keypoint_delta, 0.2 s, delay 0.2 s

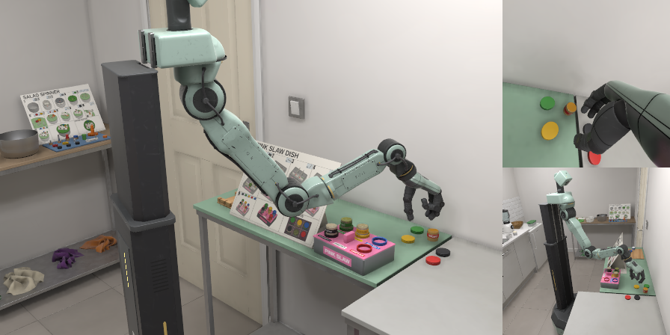R 522 775 1698, -1 100 0, 98 1 20, 47, tips 19 23 149, 31 89 150, 9 89 150, -13 48 79. Base. Camera 891, -1 33 94, 100 4 0

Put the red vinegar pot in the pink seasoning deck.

R562513509504501499504499500t500500500i500501500m500500500r500500499 B500500500
